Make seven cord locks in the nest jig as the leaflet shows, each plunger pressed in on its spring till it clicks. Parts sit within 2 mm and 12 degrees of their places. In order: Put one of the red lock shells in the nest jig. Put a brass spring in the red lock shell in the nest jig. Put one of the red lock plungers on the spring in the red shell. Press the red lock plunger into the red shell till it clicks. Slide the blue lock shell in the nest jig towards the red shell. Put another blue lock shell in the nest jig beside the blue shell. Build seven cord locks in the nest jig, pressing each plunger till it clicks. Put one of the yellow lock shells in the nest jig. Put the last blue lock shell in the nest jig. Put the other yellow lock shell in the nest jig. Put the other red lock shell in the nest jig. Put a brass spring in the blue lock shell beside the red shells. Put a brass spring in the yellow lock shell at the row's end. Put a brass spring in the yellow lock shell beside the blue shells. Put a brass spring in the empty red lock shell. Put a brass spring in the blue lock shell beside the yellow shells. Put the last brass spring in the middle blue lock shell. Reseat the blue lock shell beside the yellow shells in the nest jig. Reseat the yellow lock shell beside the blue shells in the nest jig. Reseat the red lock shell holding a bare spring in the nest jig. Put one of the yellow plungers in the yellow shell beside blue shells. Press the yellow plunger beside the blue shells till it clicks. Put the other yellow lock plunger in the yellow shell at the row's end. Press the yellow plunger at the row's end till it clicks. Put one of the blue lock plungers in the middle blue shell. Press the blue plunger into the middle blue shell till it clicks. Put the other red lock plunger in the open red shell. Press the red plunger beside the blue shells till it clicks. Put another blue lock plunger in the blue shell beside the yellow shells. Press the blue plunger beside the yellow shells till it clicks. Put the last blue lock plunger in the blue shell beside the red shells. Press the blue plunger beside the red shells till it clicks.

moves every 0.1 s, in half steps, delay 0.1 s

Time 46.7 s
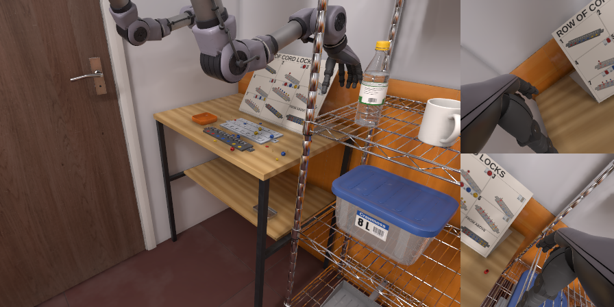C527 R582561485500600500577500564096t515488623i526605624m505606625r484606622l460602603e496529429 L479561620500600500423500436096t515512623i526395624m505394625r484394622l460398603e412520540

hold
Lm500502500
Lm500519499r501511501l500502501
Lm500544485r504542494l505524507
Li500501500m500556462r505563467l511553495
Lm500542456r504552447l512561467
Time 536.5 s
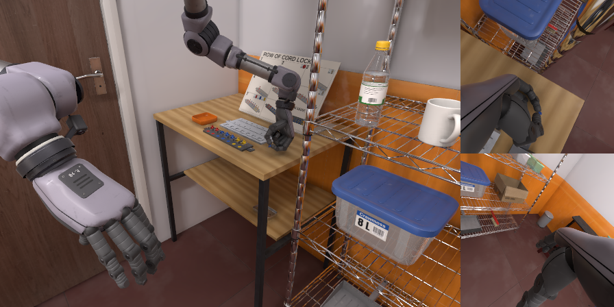C527 R460576329500600500594500465096t515488623i526605624m505606625r484606622l460602603e370505375 L531608477428559463436423501000t515461608i521447609m505456567r488459560l473461554e477524504

L501498496493512493500
L503498493488524486500
L502498490487530481500
L502500490488530479500
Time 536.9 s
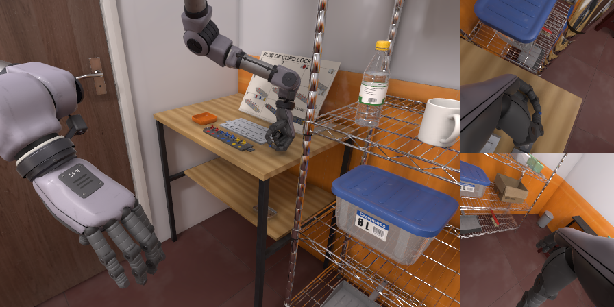C527 R460576329500600500594500465096t515488623i526605624m505606625r484606622l460602603e370505375 L531608476428561467433426510000t515461608i521447609m505457567r488459560l473461555e477524504

L502500490486530477500
L501500492486528477500
L501498494488528477500
L499498494490530476500
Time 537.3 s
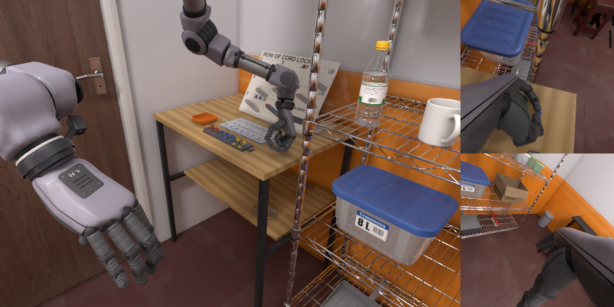C527 R460576329500600500594500465096t515488623i526605624m505606625r484606622l460602603e370505375 L532609475432569476427440532000t515461608i521447609m505457567r488459560l473461555e475523505

L497498493490530476500
L497500495490528476500
L497500495491528474500
L496500497491528474500
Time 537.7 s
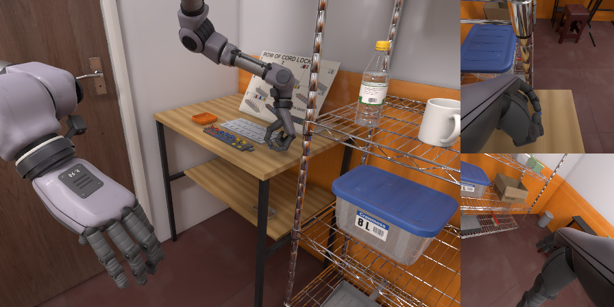C527 R460576329500600500594500465096t515488623i526605624m505606625r484606622l460602603e370505375 L532609474441579484427455551000t515461608i521447609m505457567r488459560l473461555e473522507

L494500497493526474500
L494500497495526475500
L493502497495528473500
L492502499495528473500
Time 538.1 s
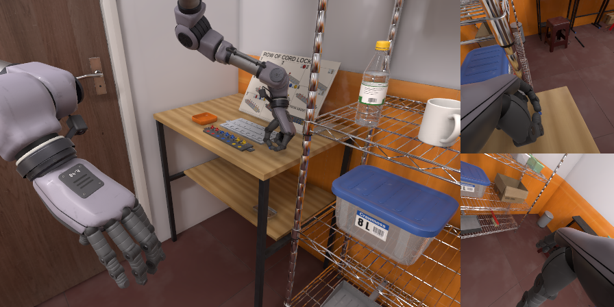C527 R460576329500600500594500465096t515488623i526605624m505606625r484606622l460602603e370505375 L532609473454588490432472567000t515461608i521447609m505457567r488459560l473461555e469520510

L492502500495528473500
L492502500497526473500
L492502500497526471500
L490504500498526469500
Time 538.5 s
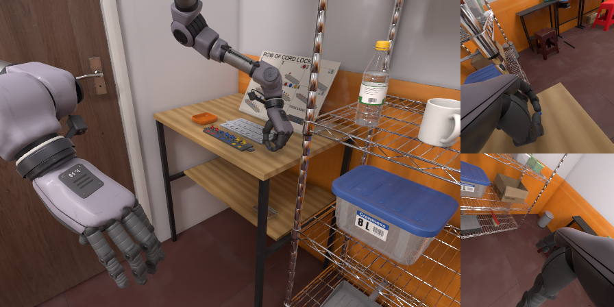C527 R460576329500600500594500465096t515488623i526605624m505606625r484606622l460602603e370505375 L531610473471596495442487581000t515461608i521447609m505457567r488459560l473461555e466518512

L489504502500524469500
L489506502501524472500
L489506502502524470500
L489508502502524470500
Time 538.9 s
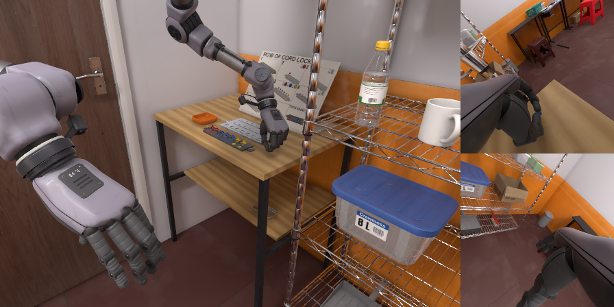C527 R460576329500600500594500465096t515488623i526605624m505606625r484606622l460602603e370505375 L529611474492600498456498590000t515461608i521447609m505457567r488459560l473461555e462515514

L487510504504524470500
L489512504504522470500
L491512502503518472500
L493514503504516478500
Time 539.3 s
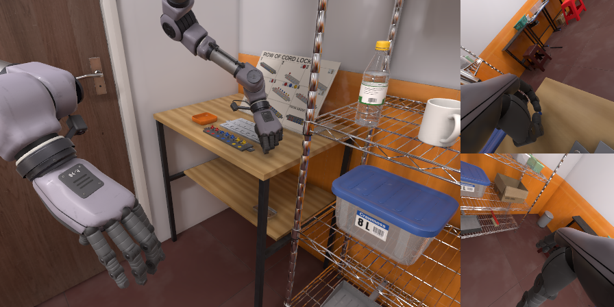C527 R460576329500600500594500465096t515488623i526605624m505606625r484606622l460602603e370505375 L528613474513599499473504596000t515461608i521447609m505457567r488459560l473461555e457514515

L496514501503510486500
L496514499502506490500
L498514500
L498512500
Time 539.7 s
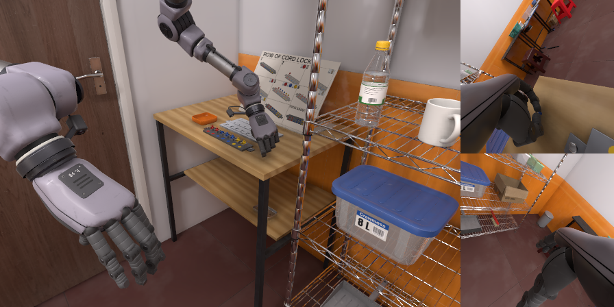C527 R460576329500600500594500465096t515488623i526605624m505606625r484606622l460602603e370505376 L527616475526597500482505598000t515461608i521447609m505457567r488459560l473461555e455515513

L500510500
hold
L500504500t500499500i500501500
Lt500501500i500499500
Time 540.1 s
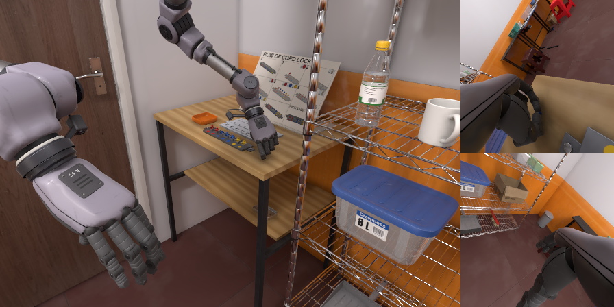C527 R460576329500600500594500465096t515488623i526605624m505606625r484606622l460602603e370505376 L527617475526597500482505598000t515461608i521447609m505457567r488459560l473461555e456516512

hold
Lt500502500i500499500
Lt500502500i500498500
Lt500504500i500496500
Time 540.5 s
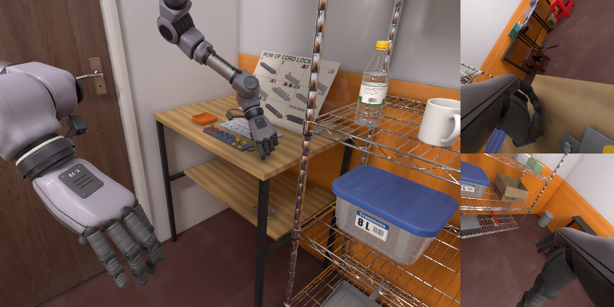C527 R460576329500600500594500465096t515488623i526605624m505606625r484606622l460602603e370505376 L527618475526597500482505598000t514462608i522446609m505457567r488459560l473461555e456516512

Lm500500501r500500501l500500501
Lt501502500i500497500m500500504r500501503l500501502
Lm500500505r500501504l500501503
Lm500500505r500501504l500501503
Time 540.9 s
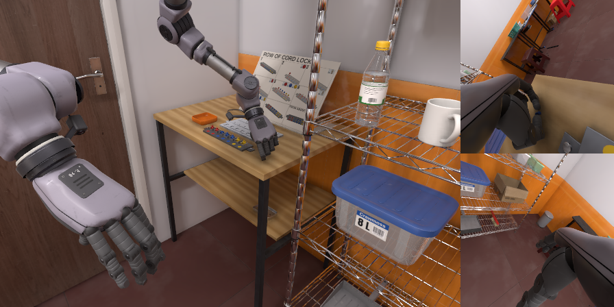C527 R460576329500600500594500465096t515488623i526605624m505606625r484606622l460602603e370505375 L527618475526597500482505598002t514466608i522442609m505457569r489459561l473461556e456516512

hold
Lm500500502r500500502
Ll500500501
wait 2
L500494500
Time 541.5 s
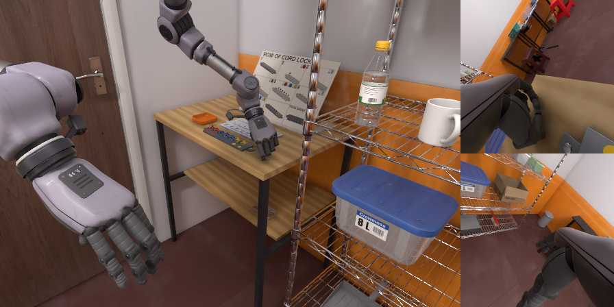C527 R460576329500600500594500465096t515488623i526605624m505606625r484606622l460602603e370505375 L527618475526597500482505598002t515466608i522441609m505457574r489460566l473462559e456516512

L502488502500502502500
L503484505502510511500
L504482509502518523500
L506484513503522529500
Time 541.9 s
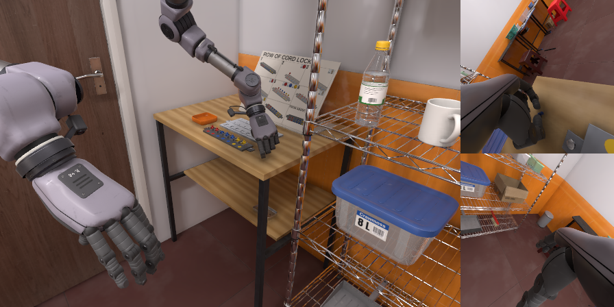C527 R460576329500600500594500465096t515488623i526605624m505606625r484606622l460602603e370505375 L527615476519598499488503599002t515466608i522441609m505457574r489460566l473462559e459514514

L505486517503522529500
L504490513503518525500
L502494509503512519500
L501498504
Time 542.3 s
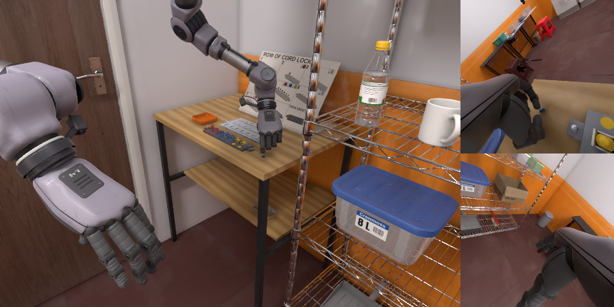C527 R460576329500600500594500465096t515488623i526605624m505606625r484606622l460602603e370505375 L528613478503600500500500600002t515466608i522441609m505457574r489460566l473462559e466515515

hold
hold
hold
L500508498
L500514498
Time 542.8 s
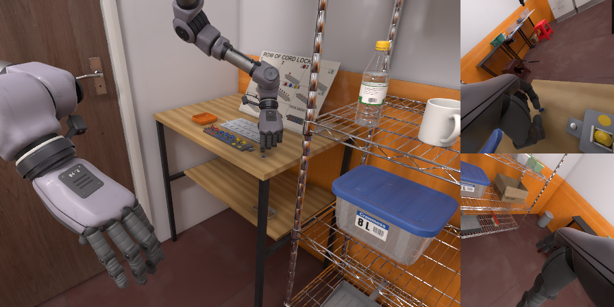C527 R460576329500600500594500465096t515488623i526605624m505606625r484606622l460602603e370505376 L527613479500600500501500600002t515466608i522441609m505457574r489460566l473462559e468516515

L498518498
L500516500
L500512500
L500508500
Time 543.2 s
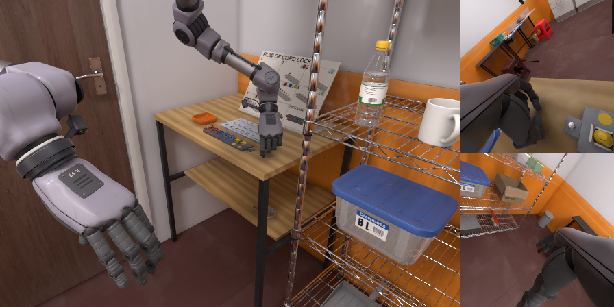C527 R460576329500600500594500465096t515488623i526605624m505606625r484606622l460602603e370505376 L527616478500600500501500600002t515466608i522441609m505457574r489460566l473462559e468518512

L498504498
L499502494i500499501
L500502492
L500502490
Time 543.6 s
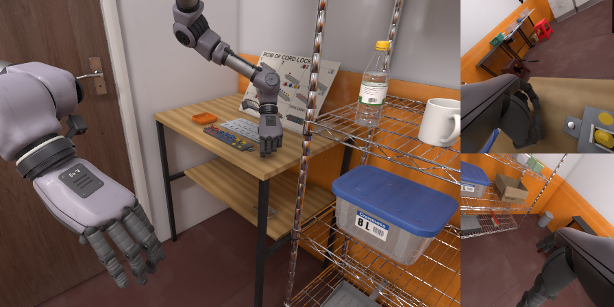C527 R460576329500600500594500465096t515488623i526605624m505606625r484606622l460602603e370505376 L527617478500600500501500600002t515466608i522442609m505457574r489460566l473462559e468519511

L500502492i500498501
L500502492i500498502
Li500497502
hold
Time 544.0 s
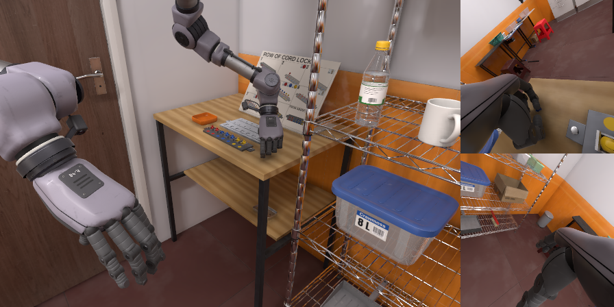C527 R460576329500600500594500465096t515488623i526605624m505606625r484606622l460602603e370505376 L527617476500600500501500600002t515466608i522442609m505457574r489460566l473462559e467520510

L500500498i500497502
L500496500i500497502
L500490502i500497502
L499484506
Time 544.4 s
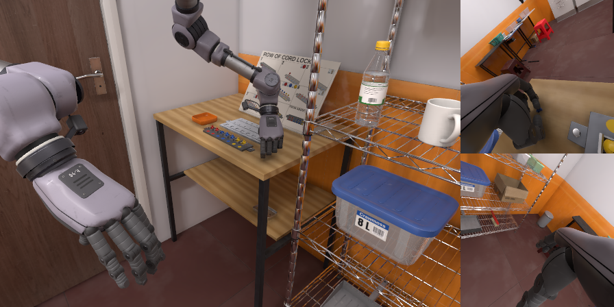C527 R460576329500600500594500465096t515488623i526605624m505606625r484606622l460602603e370505375 L527616476500600500501500600003t515466608i522439610m505457574r489460566l473462559e467519511

L499484504i500501499
L501488504i500502499
L500492502
hold
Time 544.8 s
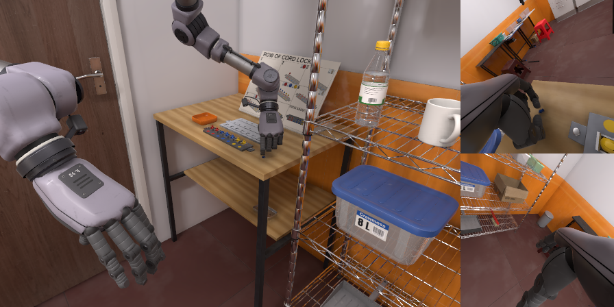C527 R460576329500600500594500465096t515488623i526605624m505606625r484606622l460602603e370505375 L527613477500600500501500600003t515466608i522440610m505457574r489460566l473462559e467517513

L500500500
hold
hold
hold
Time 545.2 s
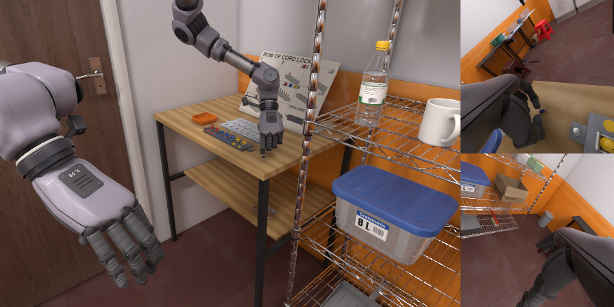C527 R460576329500600500594500465096t515488623i526605624m505606625r484606622l460602603e370505375 L527613477500600500501500600002t515466608i522440610m505457574r489460566l473462559e467517513

L500488500
L500474500498496502500t500502501i500498500
L500470502497482506500t500502500
L502474502494466509500
L502478502492452511500
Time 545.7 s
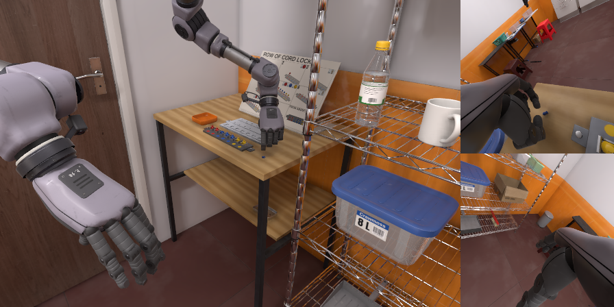C527 R460576329500600500594500465096t515488623i526605624m505606625r484606622l460602603e370505375 L527609477498600499496501600004t515467608i522439610m505457574r489460566l473462559e467513517

L501484504490444512500
L499490504490440512500
L500494502490442512500
L500496502489440514500
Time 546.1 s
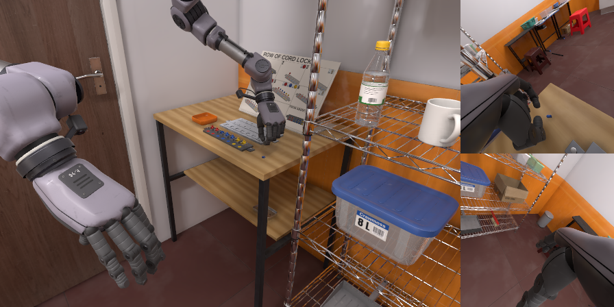C527 R460576329500600500594500465096t515488623i526605624m505606625r484606622l460602603e370505375 L527605477491599490454505589005t515468608i522438610m505457574r489460566l473462559e464506523

L499498504490442512500
L499500504490440512500
L497504504490442512500
L499506504490444512500
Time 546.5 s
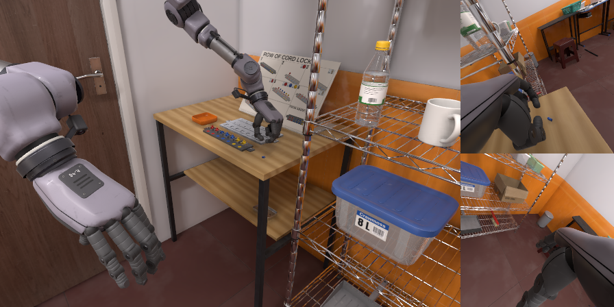C527 R460576329500600500594500465096t515488623i526605624m505606625r484606622l460602603e370505375 L527605478488597478421504561005t515468608i522438610m505457574r489460566l473462559e457505522

L499508504490444512500
L498510502492446513500
L498514502492450511500
L498518502494454509500
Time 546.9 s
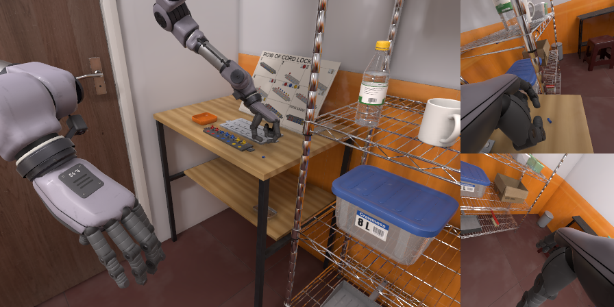C527 R460576329500600500594500465096t515488623i526605624m505606625r484606622l460602603e370505376 L527606478489594467405500530005t515468608i522438610m505457574r489460566l473462559e450508518

L498520502494458509500
L498524502495464507500
L500526502497474506500
L500520502499486504500
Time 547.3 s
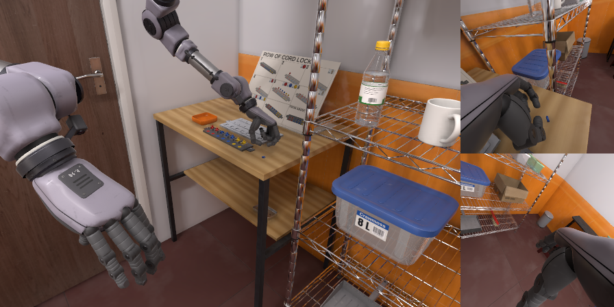C527 R460576329500600500594500465096t515488623i526605624m505606625r484606622l460602603e370505376 L527610478494592460400494501005t515468608i522438610m505457574r489460566l473462559e444513510

L500510500
L500504500
L500502500
hold
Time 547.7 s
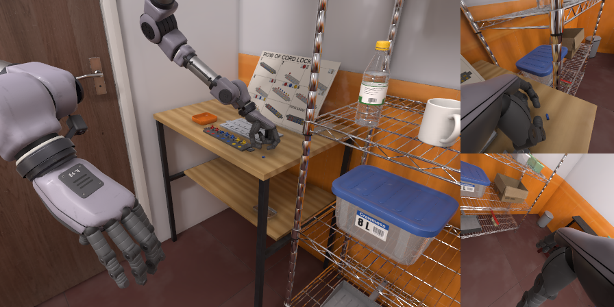C527 R460576329500600500594500465096t515488623i526605624m505606625r484606622l460602603e370505376 L527612478495591460400492495005t515468608i522438610m505457574r489460566l473462559e443515507

hold
L500506490
L500514478500502500500
L500518478
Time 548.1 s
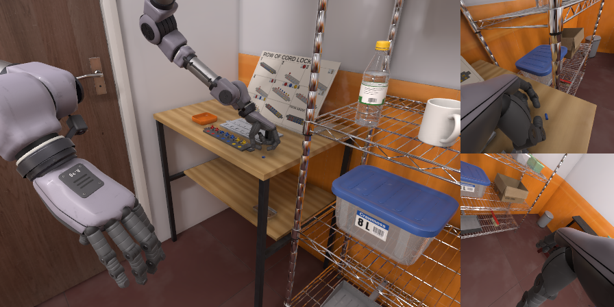C527 R460576329500600500594500465096t515488623i526605624m505606625r484606622l460602603e370505375 L527613477495591460400492495005t515468608i522438610m505457574r489460566l473462559e443516506

L500516488
L498514498
L500510498
L500508500
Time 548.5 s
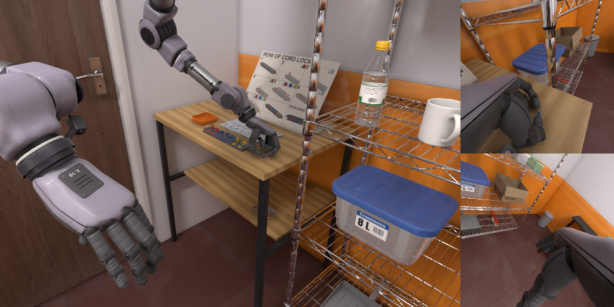C527 R460576329500600500594500465096t515488623i526605624m505606625r484606622l460602603e370505376 L527617474495591460400492496005t515468608i522438610m505457574r489460566l473462559e443519502

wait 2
L500500500
Lt500496500i499504499
Lt500494500i499506499
hold
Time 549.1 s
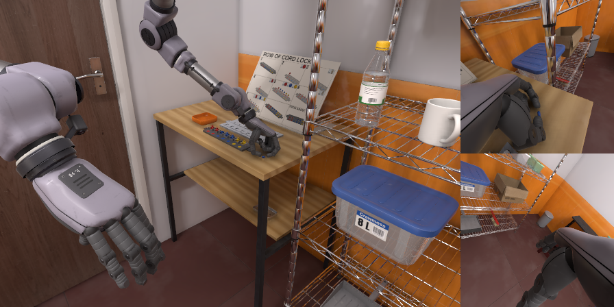C527 R460576329500600500594500465096t515488623i526605624m505606625r484606622l460602603e370505375 L527617474495591460400492496004t515467608i522439610m505457574r489460566l473462559e444519502

Li499505500
Lt500501500i500502500
Lt501500499i500502499m500500499r500500499
Lt501498498i500502498m500500497r500500497l500500497
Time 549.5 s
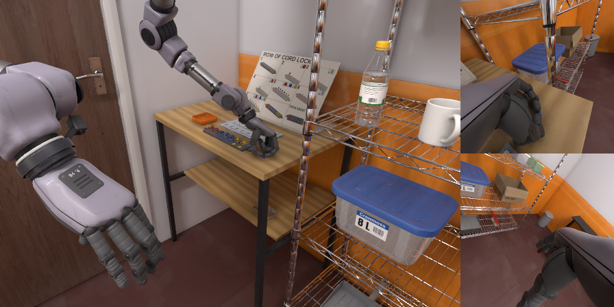C527 R460576329500600500594500465096t515488623i526605624m505606625r484606622l460602603e370505375 L527617474495591460400492496000t515464609i522444610m505457574r489460566l473462559e444519502

Lt501496498i500503498
Lm500500497r500500497
Lm500500497r500500497l500500498
Lm500500497l500500498
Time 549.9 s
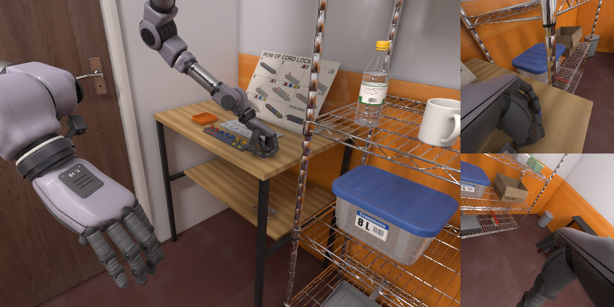C527 R460576329500600500594500465096t515488623i526605624m505606625r484606622l460602603e370505375 L527617474495591460400492496000t515464608i522445609m505457571r489460563l473462557e444519502

Lm500500497r500499497
hold
L500494500m500499498l500499499
L500482500
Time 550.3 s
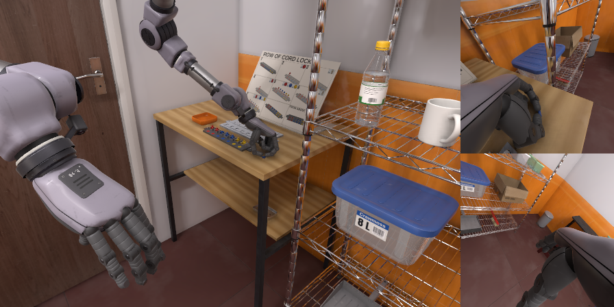C527 R460576329500600500594500465096t515488623i526605624m505606625r484606622l460602603e370505375 L527617474495591460400492496000t515464608i522445609m505456567r488459559l473462555e443519502

L502474500502500498500
L504474501507502497500
L508476501513502496500
L510478502519502495500
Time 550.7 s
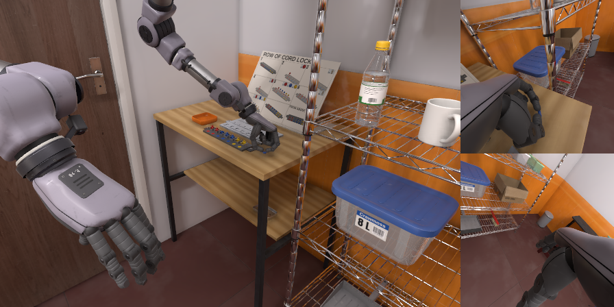C527 R460576329500600500594500465096t515488623i526605624m505606625r484606622l460602603e370505375 L528612475496593464400494497000t515464608i522445609m505456566r488459559l473461554e441517503

L512482502525504495500
L512484502530506493500
L516488503532506492500
L516492503534506490500
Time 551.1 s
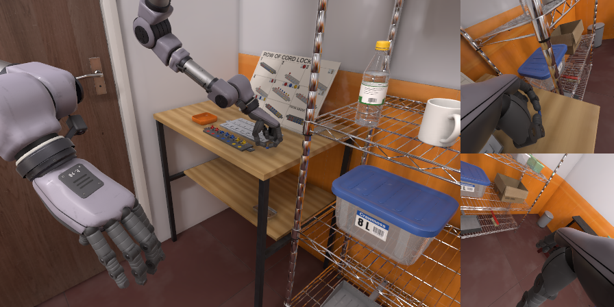C527 R460576329500600500594500465096t515488623i526605624m505606625r484606622l460602603e370505376 L530609476498598481400498499000t515464608i522445609m505456566r488459559l473461554e439518501

L516494503536506491500
L516494503536506491500
L518496503536506491500
L516500503536506491500
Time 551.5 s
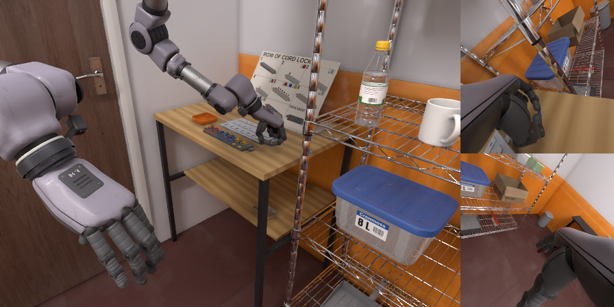C527 R460576329500600500594500465096t515488623i526605624m505606625r484606622l460602603e370505376 L534607478505600506400505504000t515464608i522445609m505456566r488459559l473461554e438521494

L516504503538506491500
L518504503538506491500
L518506503536506491500
L515508505536506491500
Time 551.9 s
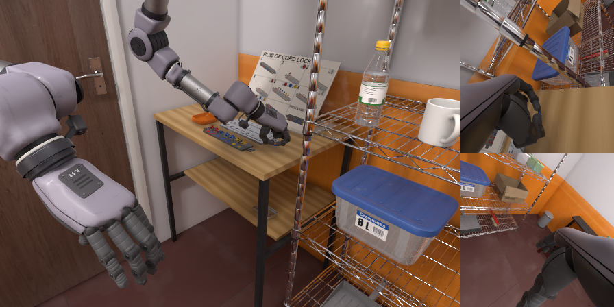C527 R460576329500600500594500465096t515488623i526605624m505606625r484606622l460602603e370505376 L537608479512594532401509510000t515464608i522445609m505456566r488459559l473461554e439526486

L515512505536506491500
L515516505536506491500
L516520503534506490500
L512520502528506493500
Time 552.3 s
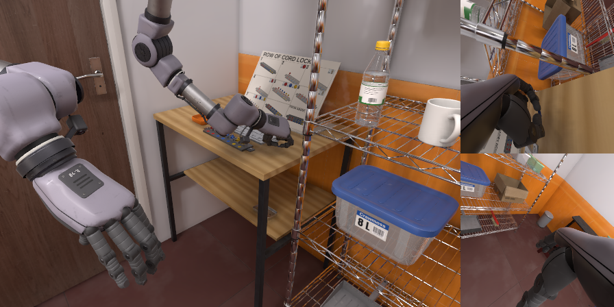C527 R460576329500600500594500465096t515488623i526605624m505606625r484606622l460602603e370505376 L541610481520581555402513517000t515464608i522445609m505456566r488459559l473461554e443529481

L509520504519506495500
L506522503513504498500
L504520503t500497499
L502516500
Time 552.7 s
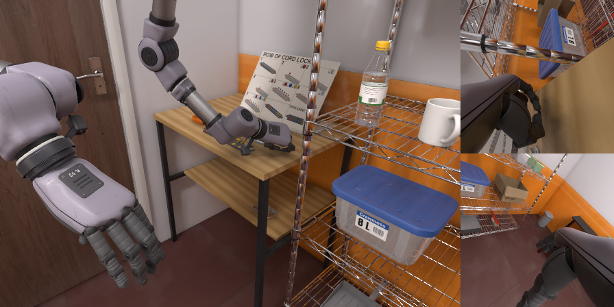C527 R460576329500600500594500465096t515488623i526605624m505606625r484606622l460602603e370505376 L543614482524573564403513522000t515464608i522445609m505456566r488459559l473461554e447532478

L500512500500500500500
L498510500
L500506500t500498499i500502499
Lt501500500i500499500
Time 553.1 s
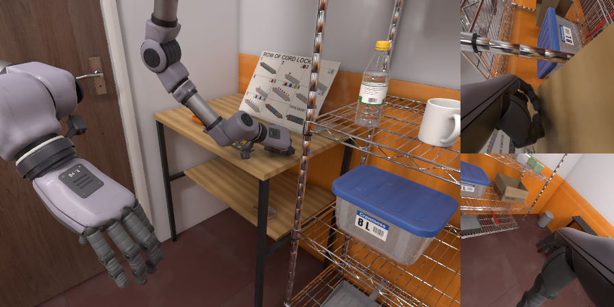C527 R460576329500600500594500465096t515488623i526605624m505606625r484606622l460602603e370505376 L543617482524572565403513522000t515464608i522445609m505456566r488459559l473461554e449533478

Lt500501500
hold
Lt500503500i500497500m500500502r500500502l500500501
Lt500504500i500495500m500500503r500501502l500501502
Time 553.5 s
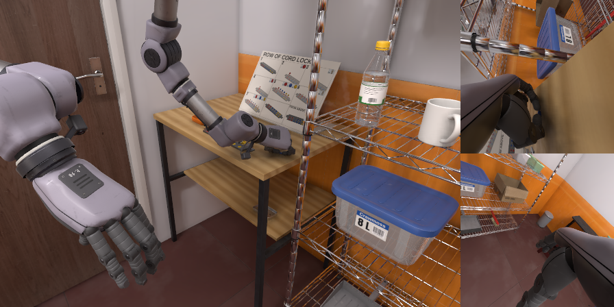C527 R460576329500600500594500465096t515488623i526605624m505606625r484606622l460602603e370505375 L543617482524573564403513522000t515465608i522444609m505456566r488459559l473461554e449533478

Lr500501503
Lm500501504r500501503l500501503
Lm500501504r500500504l500500503
Lm500501504r500500503l500500503
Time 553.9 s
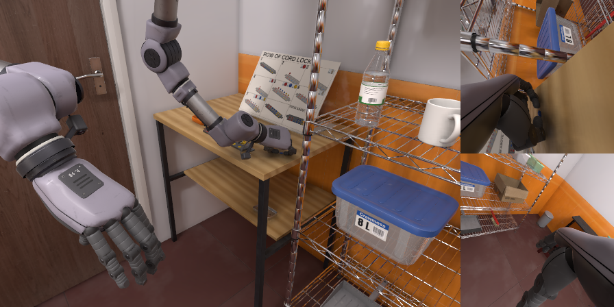C527 R460576329500600500594500465096t515488623i526605624m505606625r484606622l460602603e370505375 L543617482524573564403513522005t515468608i522439609m505456571r489460563l473462557e449533478

Lr500500502
Lr500500501
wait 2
L500488500500498498500
L500476500498496498500
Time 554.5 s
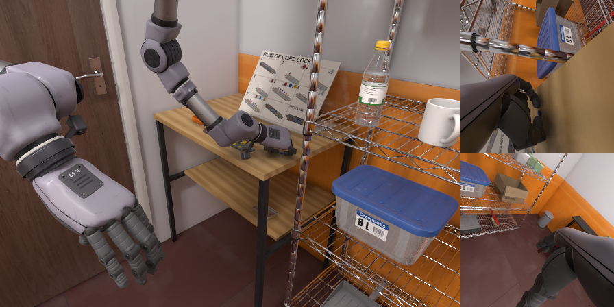C527 R460576329500600500594500465096t515488623i526605624m505606625r484606622l460602603e370505375 L543617482524572565403513522005t515469608i522439609m505457574r489460566l473462559e449533478

L498468500489488494500
L498468502478476490500
L497472504468466486500
L497478504463460483500
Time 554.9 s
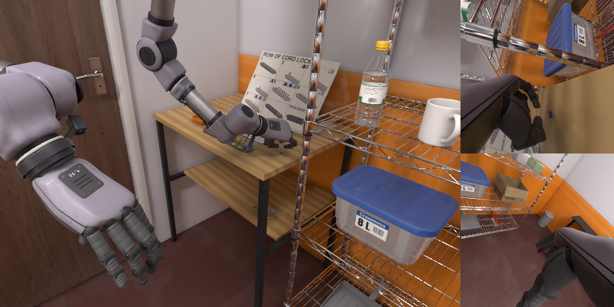C527 R460576329500600500594500465096t515488623i526605624m505606625r484606622l460602603e370505375 L543610482521578559402520508005t515469608i522439609m505457574r489460566l473462559e446531478

L495484505461458482500
L495486505461458480500
L495490505463458481500
L495494505463458483500
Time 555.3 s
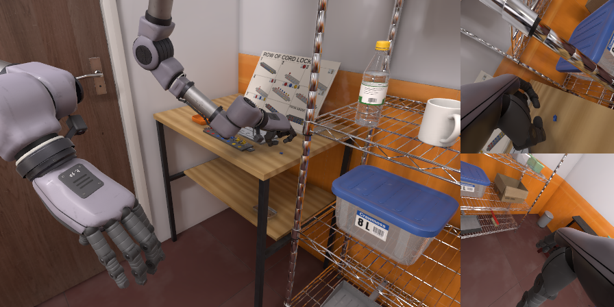C527 R460576329500600500594500465096t515488623i526605624m505606625r484606622l460602603e370505375 L541608483517590540409530472005t515469608i522439609m505457574r489460566l473462559e444531477

L495494503461458482500
L495496505463458481500
L493498505461458480500
L493502505461458482500
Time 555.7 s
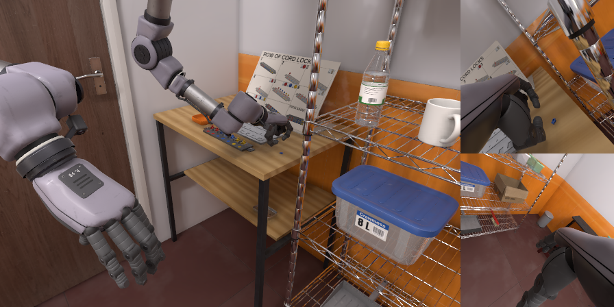C527 R460576329500600500594500465096t515488623i526605624m505606625r484606622l460602603e370505375 L540607483520596519426528438005t515469608i522439609m505457574r489460566l473462559e443530477

L493502507461458482500
L493504505463460483500
L491508504461458482500
L493510505463460483500
